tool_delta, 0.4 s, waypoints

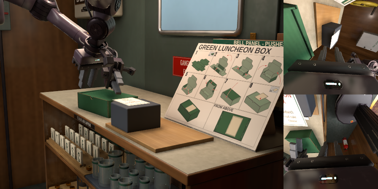R -177 167 1105, -29 86 41, -77 4 -63, 22. L -80 196 1211, 26 39 -88, 25 -91 -33, 26. Base. Camera 1161, 0 18 98, 100 0 0

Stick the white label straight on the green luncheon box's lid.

R500501500500500500500 L508507515502493504500 B500500500
